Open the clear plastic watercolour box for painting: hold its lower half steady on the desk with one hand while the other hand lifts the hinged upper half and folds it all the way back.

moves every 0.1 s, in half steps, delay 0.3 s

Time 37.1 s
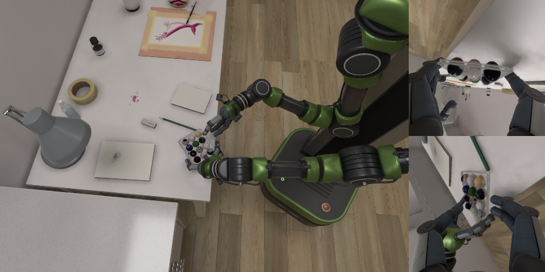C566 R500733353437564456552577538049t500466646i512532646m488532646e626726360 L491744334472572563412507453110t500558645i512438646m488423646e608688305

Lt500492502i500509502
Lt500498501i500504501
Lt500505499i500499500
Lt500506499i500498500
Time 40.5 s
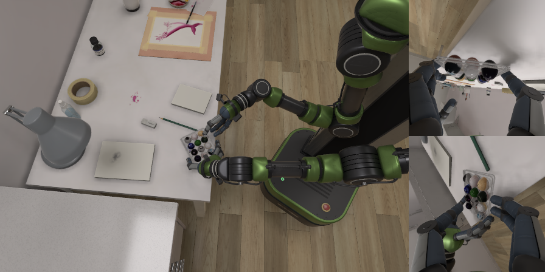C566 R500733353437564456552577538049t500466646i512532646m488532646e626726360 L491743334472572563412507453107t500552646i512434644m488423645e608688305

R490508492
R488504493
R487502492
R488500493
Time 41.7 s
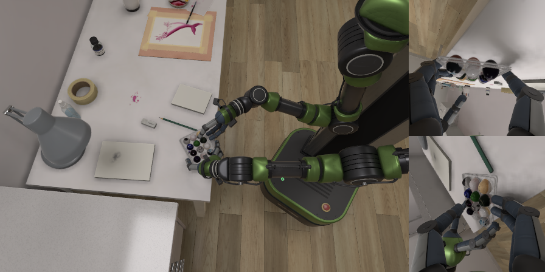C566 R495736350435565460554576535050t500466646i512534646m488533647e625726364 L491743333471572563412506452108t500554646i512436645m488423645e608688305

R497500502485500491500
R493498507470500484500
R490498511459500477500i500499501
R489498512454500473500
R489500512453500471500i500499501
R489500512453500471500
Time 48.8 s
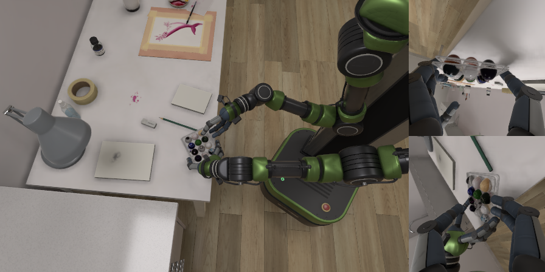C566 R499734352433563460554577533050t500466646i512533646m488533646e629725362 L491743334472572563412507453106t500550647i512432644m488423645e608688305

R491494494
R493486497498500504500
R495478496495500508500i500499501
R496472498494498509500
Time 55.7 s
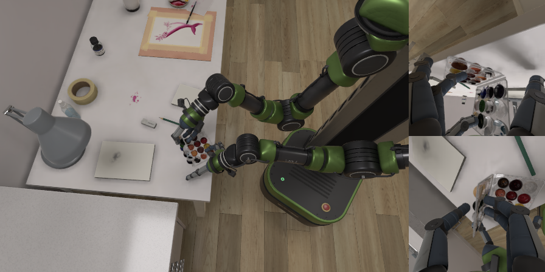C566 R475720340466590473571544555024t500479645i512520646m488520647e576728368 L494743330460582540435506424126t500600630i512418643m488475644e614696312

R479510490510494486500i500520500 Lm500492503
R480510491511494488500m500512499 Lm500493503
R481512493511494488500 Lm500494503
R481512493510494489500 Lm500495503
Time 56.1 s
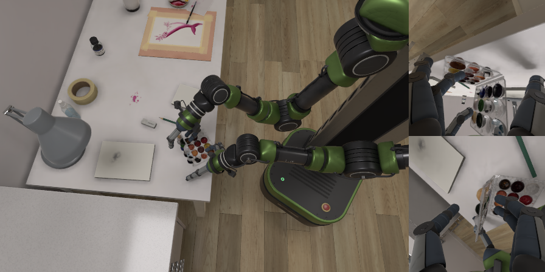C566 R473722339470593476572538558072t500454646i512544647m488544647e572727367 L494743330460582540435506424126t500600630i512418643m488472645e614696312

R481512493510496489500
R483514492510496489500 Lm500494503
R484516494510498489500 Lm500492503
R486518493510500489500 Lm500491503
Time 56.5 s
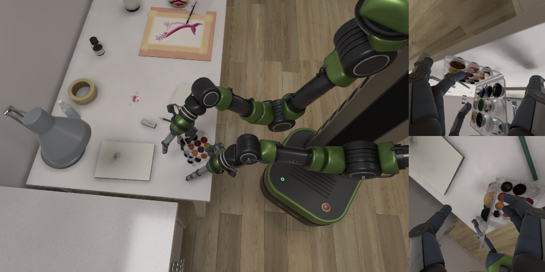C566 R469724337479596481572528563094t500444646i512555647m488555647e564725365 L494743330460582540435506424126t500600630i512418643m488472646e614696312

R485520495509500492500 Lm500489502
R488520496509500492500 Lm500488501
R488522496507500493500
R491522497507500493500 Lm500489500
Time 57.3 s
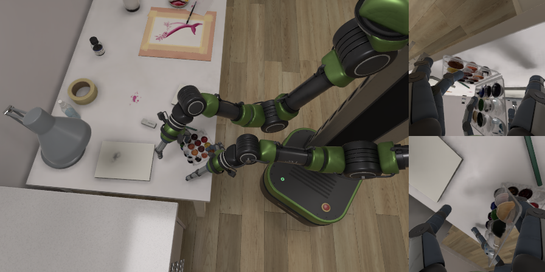C566 R465730336488599490574515566095t500444646i512555647m488556646e558722363 L494743330460582540435506424126t500600630i512418643m488468647e614696312

R494522499503500498500 Lm500505503
R495516496502500499500 Lm500508503
R492510495 Lm500509502
R491506494 Lm500511501
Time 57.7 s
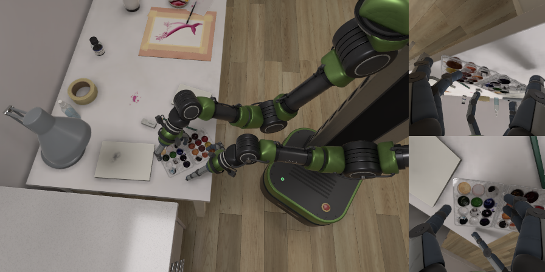C566 R463734335492599493574511566095t500444646i512555647m488556646e557721363 L494743330460582540435506424126t500600630i512418643m488466646e614696312

R490502495 Lm500512499
R492498495 Lm500512497
Lm500507497
R499496498 Lm500503497
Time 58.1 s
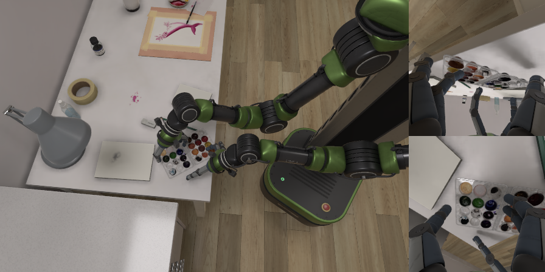C566 R462737335492599493574510566095t500444646i512555647m488556646e556721362 L495743331460582541435506424126t500600630i512418643m488470649e614696312

Lm500497498
Lm500492499
Lm500488501
Lm500486503
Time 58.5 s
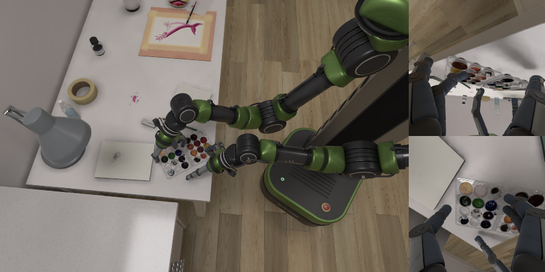C566 R461737334492599493574510566095t500444646i512555647m488556646e555721362 L494743331460582541435506424126t500600630i512418643m488476645e614696312

Lm500491503
R501498502 Lm500497503
Lm500503503
R500498500501498502500t500492500i500508500m500508500 L507506503t500477514i500511504m500457500
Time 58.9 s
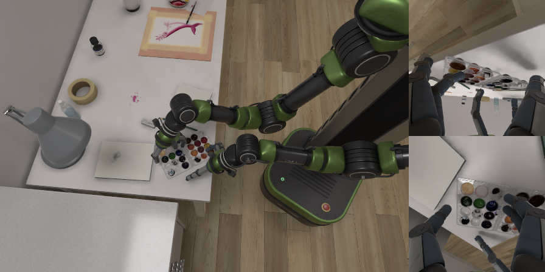C566 R461736334492599493574510566095t500444646i512555647m488556646e555721362 L494744330460582540435506424126t500600630i512418643m488470644e614696312

R502496499501494504500t500484500i500516500m500513501 L506496501t500475516i500508504m500447497
R504492499503486508500t500479498i500520498m500523497 L510480493i500507503m500442491
R507484500505474516500t500482496i500518496m500518496 L517452479m500468489
R511478502507462522500t500489496i500511496m500512496 L530428459m500499499
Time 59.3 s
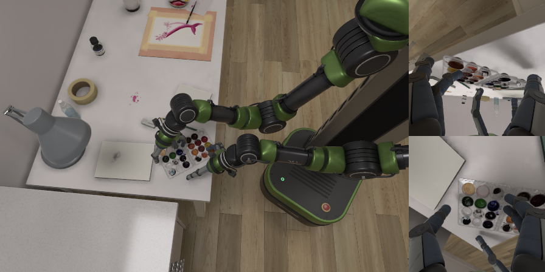C566 R461736334491599494573511567108t500437646i512562647m488562647e555721362 L495743330461583540435506424126t500585640i512423645m488442650e614696312

R517474503510452529500 L547422433m500511505
R521476503511446531500 L562430412m500513506
R527480504513442535500 L569440397
R529484505513440535500 L575454389
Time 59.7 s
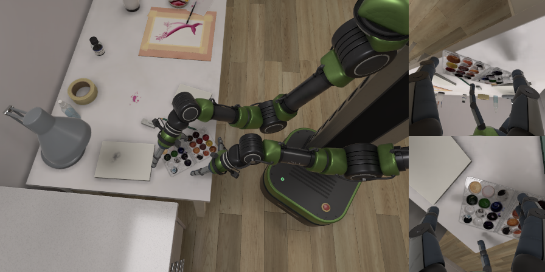C566 R462734334483598495560515579126t500419642i512579643m488580643e558722363 L498735325461583539435505424126t500575646i512426647m488418643e617700310

R532488505513440535500 L578464385
R535492506513440535500 L575472389
R535496506513440535500 L570480395
R535502506513440535500 L559486411
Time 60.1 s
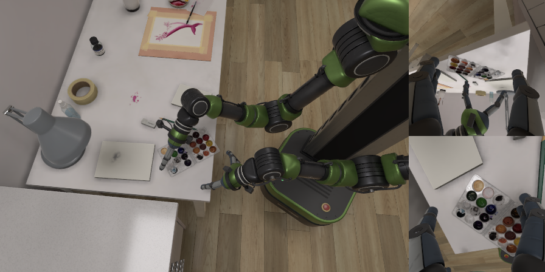C566 R465731335467594493529517594126t500419642i512580643m488580643e564725365 L509727308460583539435505424126t500575646i512426647m488425646e625707302

R534506504511440536500 L544490433
R533510503510440534500 L531494456
R530514502510440534500
R526518500512442533500
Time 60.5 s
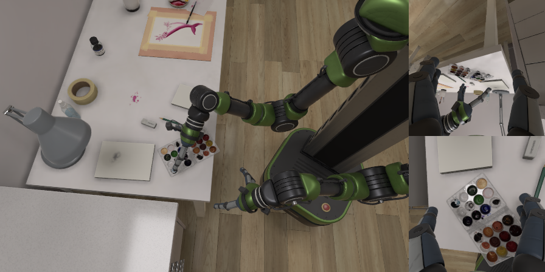C566 R470731336452587487494512599126t500419642i512580643m488580643e571727367 L519724293461583540435505424126t500575646i512426647m488425646e631712296

R521522499512446530500
R515520497510454527500
R511516498508466519500 L503498501
R508510497504478514500
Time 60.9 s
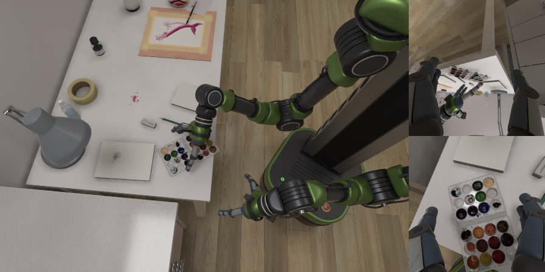C566 R474733336444580476465503594126t500419642i512580643m488580643e575728368 L521724290461583540435505424126t500575646i512426647m488425646e632712295

hold
hold
R503498501500498500500
hold
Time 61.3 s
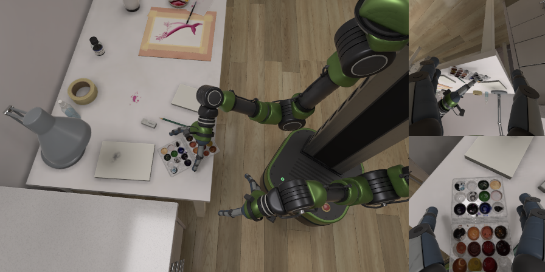C566 R475736335441575469449495586126t500419642i512580643m488580643e578729369 L521724290461583540435506424126t500575646i512426647m488425646e632712295

hold
hold
R501502502
R502506503
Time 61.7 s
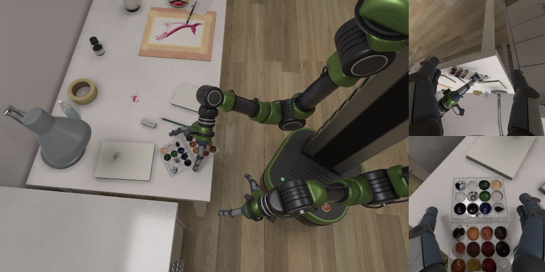C566 R475736335441574468447495585126t500419642i512580643m488580643e578729369 L521724290461583540435506424126t500575646i512426647m488425646e632712295

R503516508500498500500
R504524509
R504532509
R504534507501498502500
R504528502
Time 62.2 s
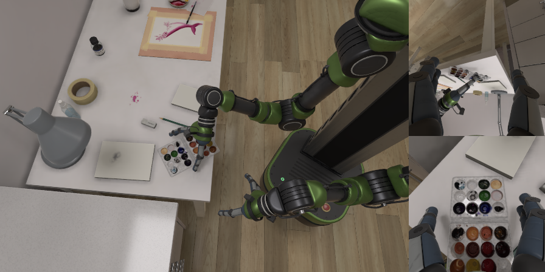C566 R475737335441574468447495585126t500419642i512580643m488580643e578729369 L521724290461583540435506424126t500575646i512426647m488425646e632712295

R503520501500498500500
R503510501500498500500
hold
hold
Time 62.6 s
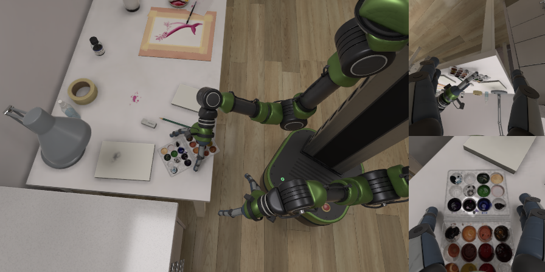C566 R475742336441574468446494584126t500419642i512580643m488580643e580729369 L521724290461583540435506424126t500575646i512426647m488425646e632712295

hold
R503500501t500503502i500497502m500496502
Rt500511504i500489504m500489504
hold
Rt500510502i500490502m500491502
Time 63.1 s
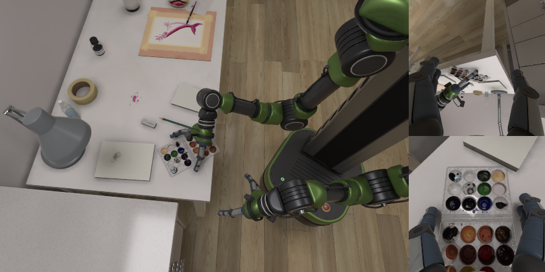C566 R475744336442574467446494584126t500419642i512580643m488580643e580729369 L521724290461583540435506424126t500575646i512426647m488425646e632712295

Rt500507501i500493501m500493501
Rt500500501i500495500m500499500
Rt500499501i500495500
Rt500505502i500498501m500495502
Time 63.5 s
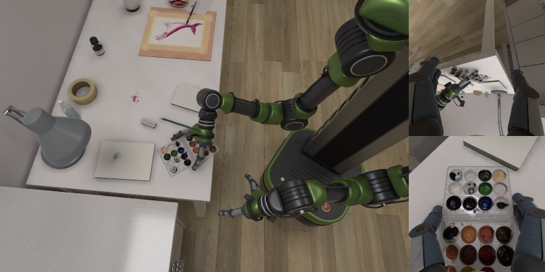C566 R475744336442574467446494584124t500429645i512569647m488571646e580729369 L521724290461583540435506424126t500575646i512426647m488425646e632712295

Rt500515503i500493502m500488503
Rt500524504i500487503m500482504
Rt500524503i500485502m500479504
Rm500477504
Rt500521503i500485502m500477505
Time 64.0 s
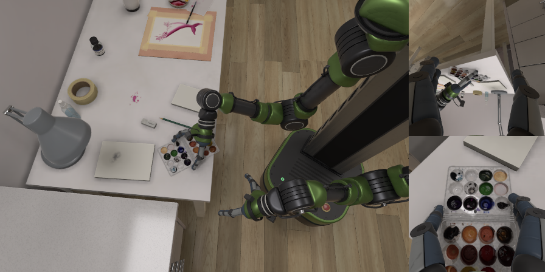C566 R475744336442574467446495584117t500433646i512563648m488571646e580729369 L521724290461583540435506424126t500575646i512426647m488425646e632712295

R501494502
R503490501
R503482501
R502474499
R502468499
R502464499
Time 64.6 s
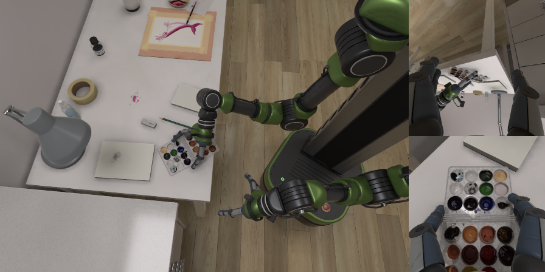C566 R475743337442574467446494584117t500433646i512563648m488571646e580729369 L521724290461583540435506424126t500575646i512426647m488425646e632712295

R503472501
hold
hold
hold
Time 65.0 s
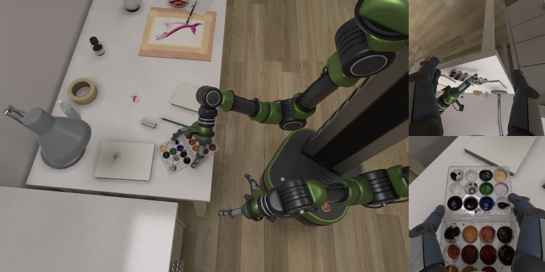C566 R475739336442574467446494584117t500433646i512563648m488571646e578729369 L521724290461583540435506424126t500575646i512426647m488425646e632712295

hold
R497490507500504500500
R492484517500508500500
R481476536500514500500
R470472556500520500500
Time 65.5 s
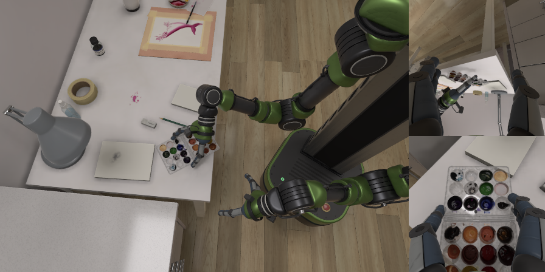C566 R475738337442574467446494584117t500433646i512563648m488571646e578729369 L521724290461583540435506424126t500575646i512426647m488425646e632712295

R457470576500522500500
R448470592500524500500
R440474601501524502500
R437478608501522502500
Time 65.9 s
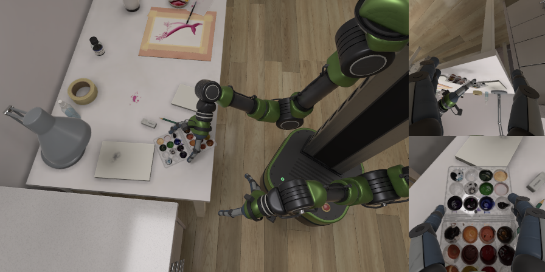C566 R471734344439575473454495588117t500433646i512563648m488571646e575728370 L521724290461583540435506424126t500575646i512426647m488425646e632712295

R435482609501522502500
R435486609500520500500
R437490608500520500500
R438492610500518500500
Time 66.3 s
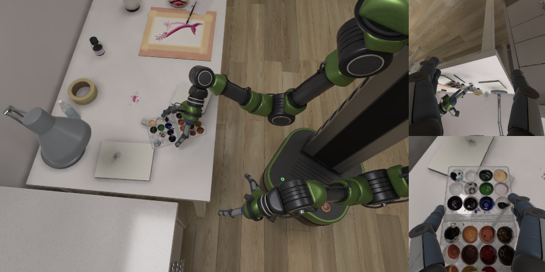C566 R462731358436574479463494593117t500433646i512563648m488571646e569726373 L521724290461583540435506424126t500575646i512426647m488425646e632712295

R438494610501518502500
R436496611501518502500
R435498609501518502500
R435500609500518500500
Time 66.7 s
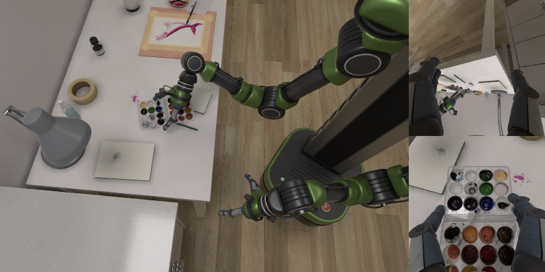C566 R450730377435574486474495596117t500433646i512563648m488571646e558722380 L521724290461583540435506424126t500575646i512426647m488425646e632713295

R437504608500518500500
R438506610500520500500t500520503i500484502m500476505
R438510610501520502500
R437514608501522502500
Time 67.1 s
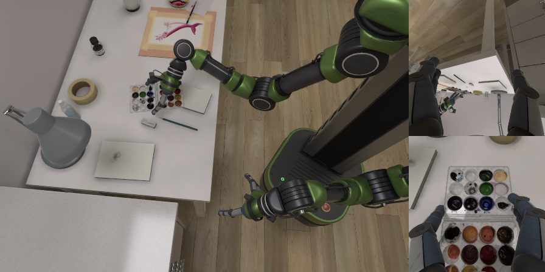C566 R441730393434574492482495598117t500433646i512563648m488571646e552718385 L521724290461583540435506424126t500575646i512426647m488425646e632713295

R439520607501522502500
R439526604502524499500
R447532594502520499500
R454538580
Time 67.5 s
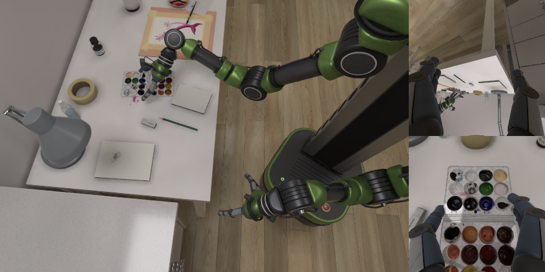C566 R430733410433574499493495600117t500433645i512563648m488571646e544711392 L521724290461583540435505424126t500575646i512426647m488425646e632713295

R469536559
R481532536
R493524519
R498520508
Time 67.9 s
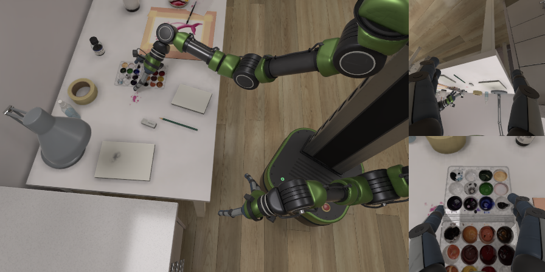C566 R421739425434575506502495600117t500433645i512563648m488571646e537702399 L521724290461583540435506424126t500575646i512426647m488425646e632713295

R502514503
R503510501
hold
hold
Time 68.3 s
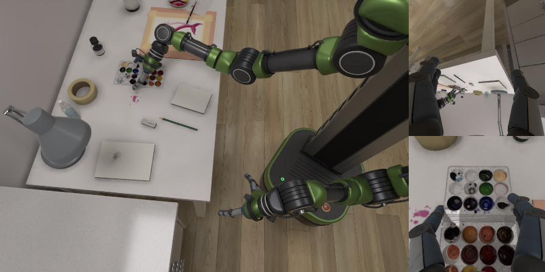C566 R419743428434574506503494600117t500433645i512563648m488571646e534698402 L521724290461583540435506424126t500575646i512426647m488425646e632713295

hold
hold
hold
hold
hold
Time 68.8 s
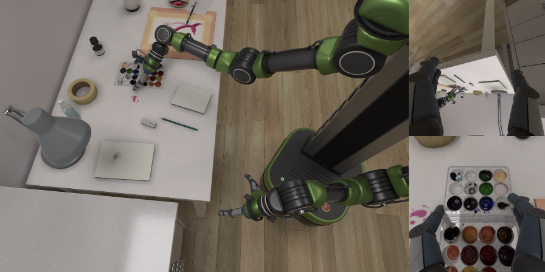C566 R419744428434575506503494600117t500433645i512563648m488571646e534698402 L521724290461583540435506424126t500575646i512426647m488425646e632713295

R503496498
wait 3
Rt500515503i500488502m500482504
R503498501t500505501i500496501m500494502
Rt500499500i500501500m500501500
Rt500498500i500503500m500502500
Rt500497500i500504500m500503500
Rt500496500i500505500m500503500
Rt500488496i500514496m500510495
Rt500482491i500521490m500517490
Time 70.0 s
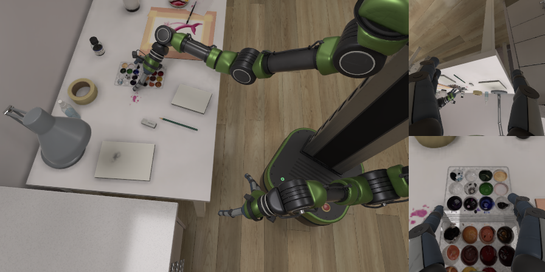C566 R419744428434574506503494600123t500430645i512565648m488574645e534698402 L521724290461583540435506424126t500575646i512426647m488425646e632713295

Rt500482489i500522488m500516489
Rm500510493
Rt500494496
hold
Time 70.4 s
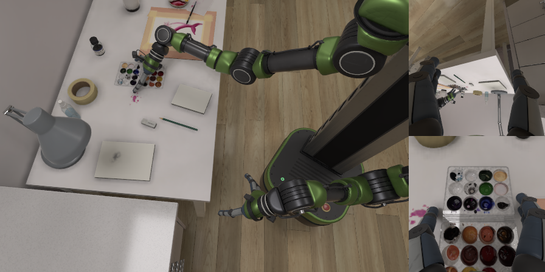C566 R419744428434575506503494600126t500417640i512580643m488585640e534698402 L521724290461583540435506424126t500575646i512426647m488425646e632713295

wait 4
R503494501
R503482501
R503470501
R503462498
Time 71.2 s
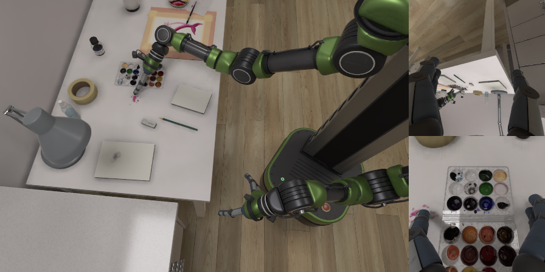C566 R419744428434575506503494600126t500408634i512591635m488591635e534698402 L521724290461583540435506424126t500575646i512426647m488425646e632713295

R505462490
R509456470
R514450445
R519450416498500501500
